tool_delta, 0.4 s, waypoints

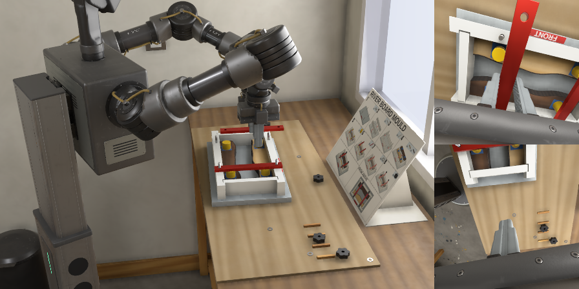R 90 768 1518, -1 100 0, 98 0 18, 0. L 88 880 1854, 0 100 1, 5 1 -100, 24. Base. Camera 1904, -2 45 89, 100 4 0

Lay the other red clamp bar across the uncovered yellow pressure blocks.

R502499500500500499501 L469477515499500500476 B500500501
